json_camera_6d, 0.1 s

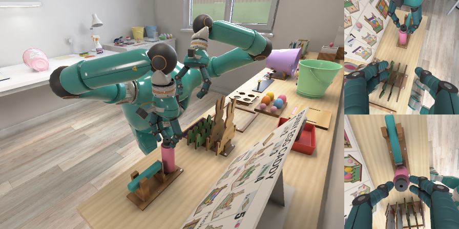R -15 73 557, 3 86 50, -67 -35 65, 32, tips 0 -25 146, 12 24 147, -12 24 147. L 64 -78 657, -18 98 3, -90 -18 41, 56, tips 0 37 145, 12 -36 146, -12 -35 147. Base. Camera 1261, -3 -86 -50
{"right": {"position": [-0.015, 0.073, 0.557], "rotation": [-0.743, 0.358, -0.566, -0.669, -0.353, 0.655], "gripper": 0.032, "thumb": [0.000, -0.025, 0.146], "index": [0.012, 0.024, 0.147], "middle": [-0.012, 0.024, 0.147]}, "left": {"position": [0.064, -0.078, 0.657], "rotation": [-0.404, -0.048, -0.914, -0.896, -0.180, 0.406], "gripper": 0.056, "thumb": [0.000, 0.037, 0.145], "index": [0.012, -0.036, 0.146], "middle": [-0.012, -0.035, 0.147]}, "base": [0.000, 0.000, 0.000]}

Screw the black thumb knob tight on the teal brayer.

{"right": {"position": [-0.015, 0.073, 0.557], "rotation": [-0.537, 0.433, -0.723, -0.843, -0.248, 0.477], "gripper": 0.022, "thumb": [0.000, -0.019, 0.146], "index": [0.012, 0.019, 0.147], "middle": [-0.012, 0.019, 0.147]}, "left": {"position": [0.064, -0.077, 0.657], "rotation": [-0.404, -0.048, -0.914, -0.896, -0.180, 0.406], "gripper": 0.056, "thumb": [0.000, 0.037, 0.145], "index": [0.012, -0.036, 0.146], "middle": [-0.012, -0.035, 0.147]}, "base": [0.000, 0.000, 0.000]}
